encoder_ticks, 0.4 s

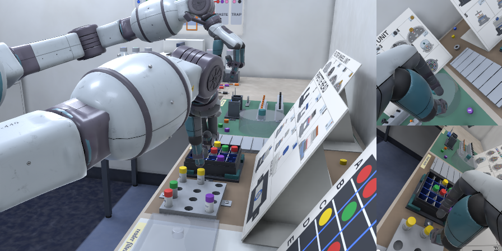R joints 124 16 -80 87 99 -61 -19, 739 216 86, 1 6 -100, 6 100 6, 13, tips 21 35 153, 23 81 155, 8 55 93. L joints -19 99 72 80 103 -72 -16, 723 673 202, -1 0 -100, -97 26 1, 1, tips 21 -42 153, 24 -73 155, 9 -55 93. Torso joints 282. Camera 906 -564 407, -24 92 -30, 97 25 0
3462,2232,1137,3033,3179,1359,1832,13,21,35,153,23,81,155,8,55,93,1828,3179,2868,2953,3219,1231,1862,1,21,-42,153,24,-73,155,9,-55,93,282

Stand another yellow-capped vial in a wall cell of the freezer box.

3463,2238,1129,3036,3183,1363,1828,13,22,35,153,23,82,155,8,54,93,1831,3180,2870,2952,3218,1227,1863,1,21,-42,153,24,-73,155,9,-55,93,279
